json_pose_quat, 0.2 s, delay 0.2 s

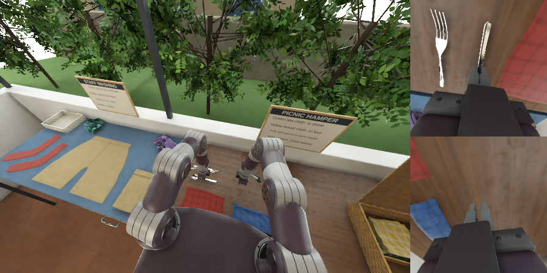R 452 -111 64, 1 0 -100, 100 -3 1, 13. L 428 145 39, 0 0 -100, -100 -5 0, 6. Base. Head 15 48. Camera 20 21 959, 64 17 -75, 26 -97 0
{"right": {"position": [0.452, -0.111, 0.064], "rotation": [0.002, 0.717, 0.698, 0.002], "gripper": 0.013}, "left": {"position": [0.428, 0.145, 0.039], "rotation": [0.001, -0.725, 0.688, -0.002], "gripper": 0.006}, "base": [0.000, 0.000, 0.000], "head": [0.262, 0.839]}

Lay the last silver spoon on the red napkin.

{"left": {"position": [0.353, 0.129, 0.056], "rotation": [0.001, -0.714, 0.700, -0.003], "gripper": 0.004}}
